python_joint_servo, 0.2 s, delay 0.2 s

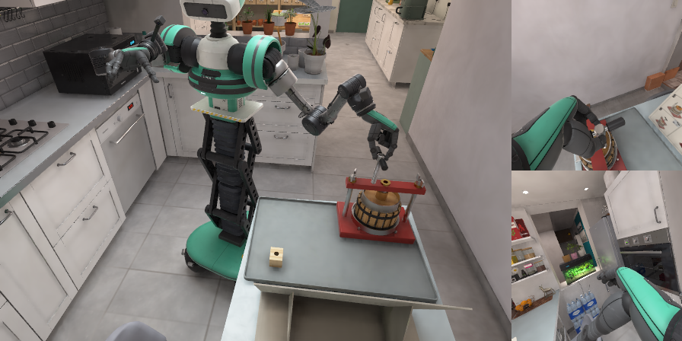R joints 84 39 -65 131 -157 81 -52, 468 16 516, 58 68 -43, 81 -49 32, 96, tips 15 -12 123, 21 106 124, 4 106 125, -13 107 122, -28 104 102. L joints -10 42 63 113 12 -103 70, 236 708 318, 42 15 -90, 34 -94 0, 8, tips 15 -31 124, 15 -62 126, 7 -45 63, -10 -42 56, -22 -42 51. Torso joints 456. Base. Camera 1086 733 826, -71 -37 -59, -46 89 0
right.servo_j([1.471, 0.681, -1.141, 2.282, -2.738, 1.422, -0.910])
right.gripper.move(0.096)
right.move_thumb(0.015, -0.012, 0.123)
right.move_index(0.021, 0.106, 0.124)
right.move_middle(0.004, 0.106, 0.125)
right.move_ring(-0.013, 0.107, 0.122)
right.move_little(-0.028, 0.104, 0.102)
left.servo_j([-0.178, 0.726, 1.092, 1.970, 0.208, -1.789, 1.216])
left.gripper.move(0.008)
left.move_thumb(0.015, -0.031, 0.124)
left.move_index(0.015, -0.062, 0.126)
left.move_middle(0.007, -0.045, 0.063)
left.move_ring(-0.010, -0.042, 0.056)
left.move_little(-0.022, -0.042, 0.051)
torso.move(0.456)
base.move(0.000, 0.000, 0.000)

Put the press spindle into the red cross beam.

right.servo_j([1.470, 0.682, -1.141, 2.282, -2.738, 1.421, -0.910])
left.servo_j([-0.199, 0.715, 1.227, 1.908, 0.231, -1.736, 1.090])
left.gripper.move(0.000)
left.move_thumb(0.017, -0.050, 0.118)
left.move_index(0.018, -0.042, 0.118)
left.move_ring(-0.011, -0.042, 0.057)
left.move_little(-0.021, -0.041, 0.051)
base.move(0.000, 0.000, -0.001)
